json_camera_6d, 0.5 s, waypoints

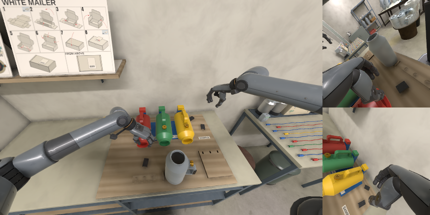R 297 -27 620, -1 75 66, -50 -57 65, 32, tips 17 23 124, 26 71 124, 6 71 125, -13 40 67. L -94 199 609, 0 75 67, -99 -8 8, 40, tips 17 -18 123, 26 -75 125, 6 -76 124, -13 -40 67. Base. Head -5 41. Camera 724, 0 -75 -66
{"right": {"position": [0.297, -0.027, 0.620], "rotation": [-0.867, 0.324, -0.378, -0.498, -0.572, 0.651], "gripper": 0.032, "thumb": [0.017, 0.023, 0.124], "index": [0.026, 0.071, 0.124], "middle": [0.006, 0.071, 0.125], "ring": [-0.013, 0.040, 0.067]}, "left": {"position": [-0.094, 0.199, 0.609], "rotation": [-0.116, 0.662, -0.741, -0.993, -0.081, 0.084], "gripper": 0.040, "thumb": [0.017, -0.018, 0.123], "index": [0.026, -0.075, 0.125], "middle": [0.006, -0.076, 0.124], "ring": [-0.013, -0.040, 0.067]}, "base": [0.000, 0.000, 0.000], "head": [-0.086, 0.721]}

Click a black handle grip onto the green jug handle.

{"right": {"position": [0.298, -0.027, 0.620], "rotation": [-0.867, 0.327, -0.375, -0.497, -0.571, 0.653], "gripper": 0.032, "thumb": [0.018, 0.022, 0.123], "index": [0.026, 0.071, 0.124], "middle": [0.006, 0.071, 0.125], "ring": [-0.013, 0.040, 0.067]}, "left": {"position": [-0.094, 0.293, 0.639], "rotation": [-0.128, 0.652, -0.747, -0.992, -0.088, 0.093], "gripper": 0.040, "thumb": [0.017, -0.019, 0.124], "index": [0.026, -0.075, 0.125], "middle": [0.006, -0.076, 0.124], "ring": [-0.013, -0.040, 0.066]}, "base": [0.000, 0.000, 0.000], "head": [-0.085, 0.721]}
